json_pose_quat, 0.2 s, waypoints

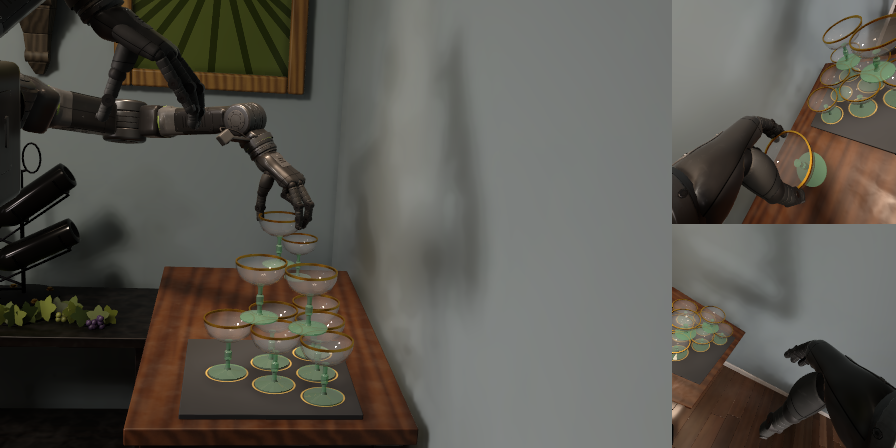R 373 -291 502, 0 0 -100, 100 0 0, 96, tips 15 -12 123, 21 106 124, 4 106 125, -13 107 122, -28 104 102. L 544 303 227, 1 0 -100, -87 50 -1, 82, tips 15 2 124, 24 -95 125, 6 -96 125, -10 -43 56, -22 -42 51. Camera 559 -1388 641, 6 97 -24, 100 -4 6
{"right": {"position": [0.373, -0.291, 0.502], "rotation": [0.001, 0.707, 0.707, -0.001], "gripper": 0.096, "thumb": [0.015, -0.012, 0.123], "index": [0.021, 0.106, 0.124], "middle": [0.004, 0.106, 0.125], "ring": [-0.013, 0.107, 0.122], "little": [-0.028, 0.104, 0.102]}, "left": {"position": [0.544, 0.303, 0.227], "rotation": [0.003, -0.502, 0.865, -0.003], "gripper": 0.082, "thumb": [0.015, 0.002, 0.124], "index": [0.024, -0.095, 0.125], "middle": [0.006, -0.096, 0.125], "ring": [-0.010, -0.043, 0.056], "little": [-0.022, -0.042, 0.051]}}

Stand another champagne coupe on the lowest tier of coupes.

{"right": {"position": [0.373, -0.291, 0.501]}, "left": {"position": [0.576, 0.159, 0.243], "rotation": [-0.002, -0.499, 0.866, -0.001], "gripper": 0.068, "thumb": [0.016, -0.015, 0.125], "index": [0.024, -0.086, 0.126], "middle": [0.006, -0.088, 0.125], "ring": [-0.010, -0.043, 0.055]}}
